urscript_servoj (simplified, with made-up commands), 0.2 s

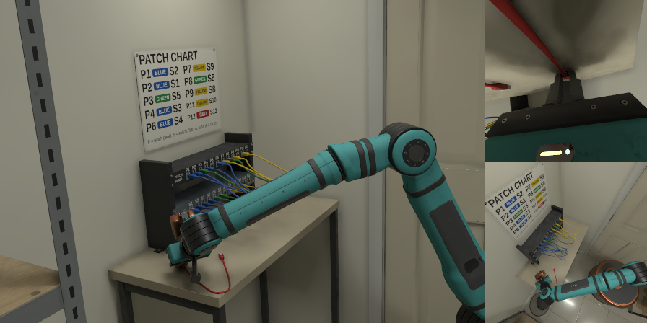R joints -45 21 91 -56 61 96, 770 483 16, 70 -33 -64, 42 91 0, 13. Camera -175 1374 599, 60 -76 -23, -79 -61 -6
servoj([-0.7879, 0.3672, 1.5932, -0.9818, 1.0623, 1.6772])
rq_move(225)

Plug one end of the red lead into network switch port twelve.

servoj([-0.7886, 0.3558, 1.5704, -0.9664, 1.0790, 1.6422])
rq_move(255)
